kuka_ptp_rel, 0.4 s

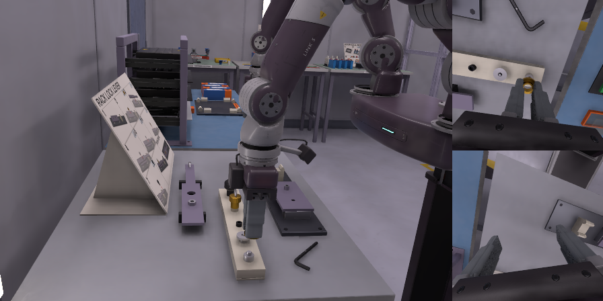R joints 21 19 21 115 0 25 -52, 364 -305 152, -1 1 -100, -50 87 1, 94. L joints 8 43 14 95 0 27 -8, 475 249 85, 1 0 -100, 0 100 0, 17. Torso joints 797. Base. Camera 603 834 419, -12 -94 -31, -99 11 5

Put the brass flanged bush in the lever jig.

R: PTP_REL {A1 -0.07, A2 0.06, A3 -0.03, A4 -0.07, A5 -0.04, A6 0.06, A7 0.11}
L: PTP_REL {A1 -9.75, A2 -8.09, A3 2.37, A4 8.68, A5 -0.12, A6 -3.00, A7 9.86}
L: GRIP(0.5)
